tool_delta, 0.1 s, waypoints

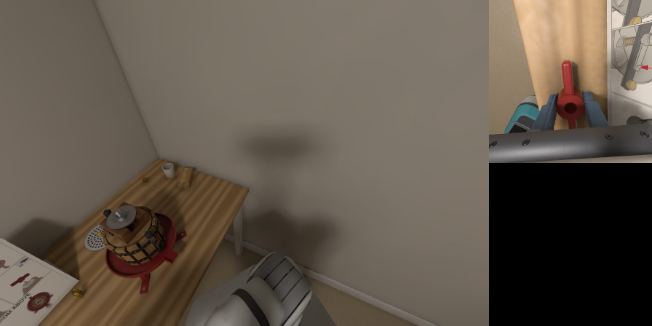R -472 746 -362, 0 100 0, -90 0 43, 38. Base. Camera 765, 0 68 73, 100 0 0

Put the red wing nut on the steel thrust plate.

R497502459500499500495 B501500500
